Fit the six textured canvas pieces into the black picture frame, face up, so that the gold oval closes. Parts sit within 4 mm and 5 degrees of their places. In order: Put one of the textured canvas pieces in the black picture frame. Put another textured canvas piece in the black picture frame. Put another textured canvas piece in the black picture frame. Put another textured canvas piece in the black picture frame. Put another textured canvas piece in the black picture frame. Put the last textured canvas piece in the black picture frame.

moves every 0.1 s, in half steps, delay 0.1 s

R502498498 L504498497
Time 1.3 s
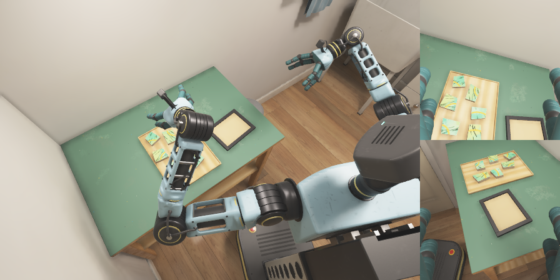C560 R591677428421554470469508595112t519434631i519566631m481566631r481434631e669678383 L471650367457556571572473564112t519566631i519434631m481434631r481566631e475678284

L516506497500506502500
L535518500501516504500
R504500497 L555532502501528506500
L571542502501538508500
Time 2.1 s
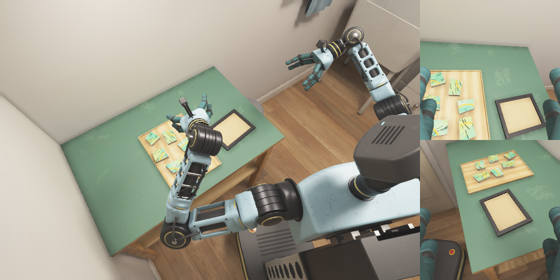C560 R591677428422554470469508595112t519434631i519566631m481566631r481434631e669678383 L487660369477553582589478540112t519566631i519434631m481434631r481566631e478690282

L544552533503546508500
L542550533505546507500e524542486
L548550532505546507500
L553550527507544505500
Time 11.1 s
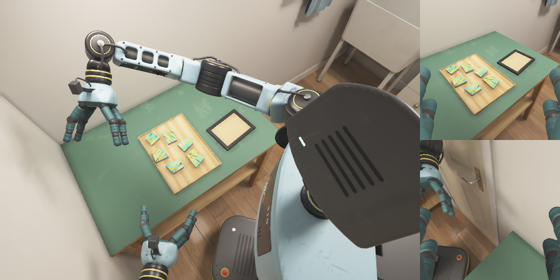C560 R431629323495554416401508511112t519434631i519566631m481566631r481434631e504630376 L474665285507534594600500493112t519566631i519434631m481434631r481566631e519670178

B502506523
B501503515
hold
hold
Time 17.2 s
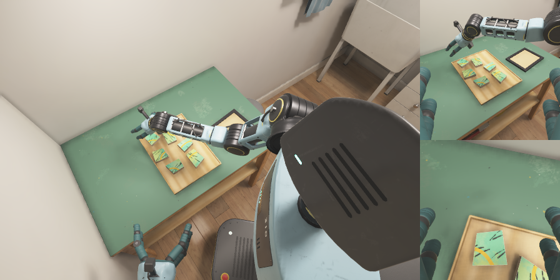C560 R428734402448574542564500577101t519442632i519559632m481559632r481441632e528681354 L472665276499534594600500501112t519566631i519434631m481434631r481566631e524670173

R504582497t500511500i500490500m500489500r500511500
R504542497t500511500i500489500m500489500r500511500
Rt500506500i500494500m500494500r500506500
Rt500507500i500488500m500489500r500511500
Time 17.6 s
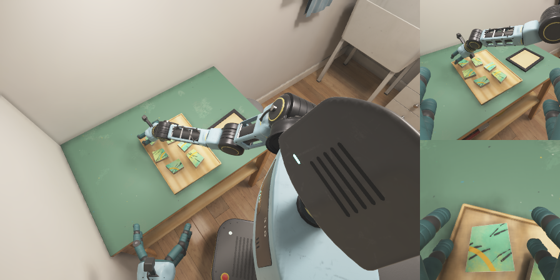C560 R428747402448574542564501577075t519455631i519547632m481547632r481453632e523679353 L472665276499534594600500501112t519566631i519434631m481434631r481566631e524670173

Rt500503500i500497500m500497500r500503500
R502498500t500500499i500500499m500499500r500501500
R502500500t500511499i500485498m500484498r500516498
R502506498t500500499i500499500m500500499r500501500
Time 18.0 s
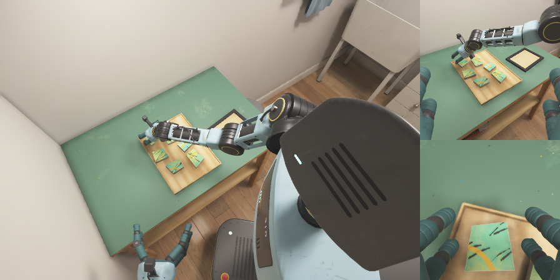C560 R428748402448574542564501577068t519458631i519542631m481542632r481458632e523679353 L472665276499534594600500501112t519566631i519434631m481434631r481566631e524670173

R502514498t500498500i500501500
R500520498502500500500m500507500r500493500
R500522500
R502518500
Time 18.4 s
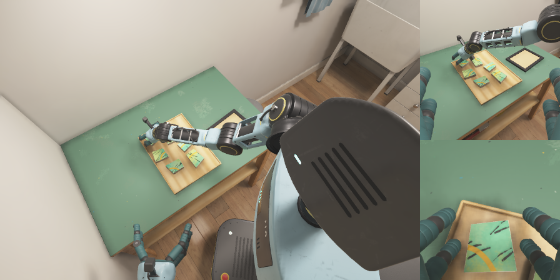C560 R428750402448574543564500577065t519459631i519540631m481541631r481460631e522678353 L472665276499534594600500501112t519566631i519434631m481434631r481566631e524670173

R504512499
hold
hold
hold
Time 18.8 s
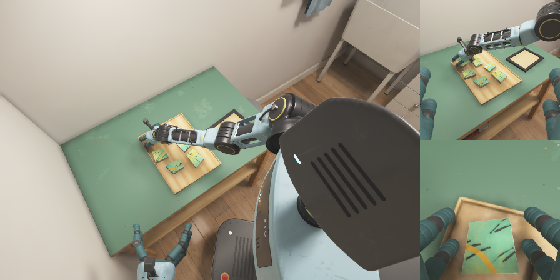C560 R428753402448574543564500577066t519458631i519541631m481541631r481459631e520677353 L472665276499534594600500501112t519566631i519434631m481434631r481566631e524670173

Rt500505500i500495500m500495500r500505500
hold
Rt500505500i500495500m500495500r500505500
Rt500505500i500495500m500495500r500505500
Rt500501500i500499500m500499500r500501500
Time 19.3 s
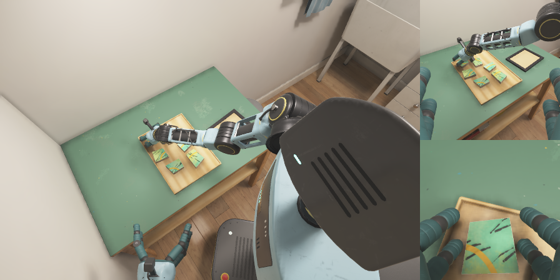C560 R428753402448574543564500577058t519463631i519537631m481537631r481463631e520677353 L472665276499534594600500501112t519566631i519434631m481434631r481566631e524670173

Rt500504500i500494500m500494500r500506500
Rt500502500i500497500m500497500r500503500
Rt500504499i500495499m500495499r500505499
Rt500506499i500491498m500490498r500510498
R502488500t500500501i500501500m500499500r500501500
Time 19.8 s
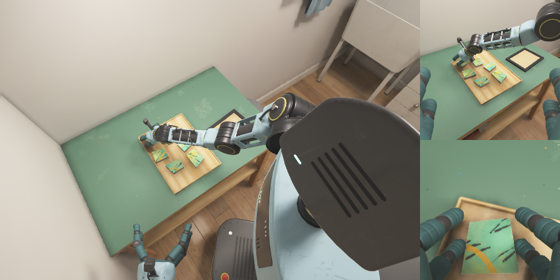C560 R428753402448574543564500577049t519467631i519532631m481534631r481466631e520677353 L472665276499534594600500501112t519566631i519434631m481434631r481566631e524670173

R502478500t500498501r500501500
R502464500
R504458499m500498500r500502500
R519460503500492500500i500501500
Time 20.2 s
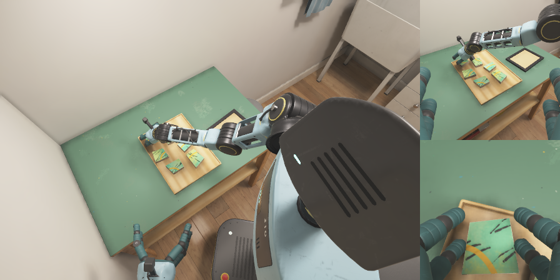C560 R428750402448574543564500577048t519468631i519532631m481534631r481466631e522678353 L472665276499534594600500501112t519566631i519434631m481434631r481566631e524670173

R538466506500484500500m500497500e563522522
R563470509500472500500r500503500e594524538
R581470510500464500500e617516553
R593472512498458500500m500497500
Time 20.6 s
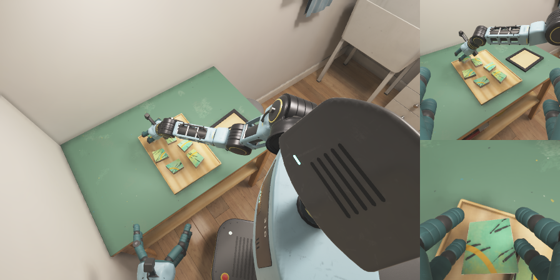C560 R433743403445574539557499582049t519467631i519532631m481533631r481466631e532682356 L472665276499534594600500500112t519566631i519434631m481434631r481566631e524670173

R597474511498454500500
R599478511500454500500r500504500
R599482511500454500500m500496500
R598486513500454500500
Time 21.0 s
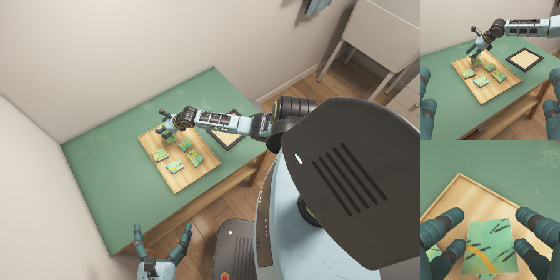C560 R449739405437574523535500594049t519467631i519533631m481533631r481467631e554681368 L472665276499534594600500500112t519566631i519434631m481434631r481566631e524670173

R598488513498454500500r500504499
R600490513498454500500
R600492515498456500500m500496499
R598496517500456500500m500495499
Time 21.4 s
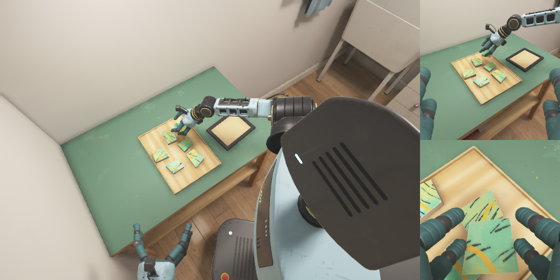C560 R466737406434575505507500600049t519467631i519533631m481533632r481467631e571669381 L472665276499534594600500500112t519566631i519434631m481434631r481566631e524670173

R598498517500456500500
R598502515500456502500
R600504515498456502500
R598508515500456502500r500505499
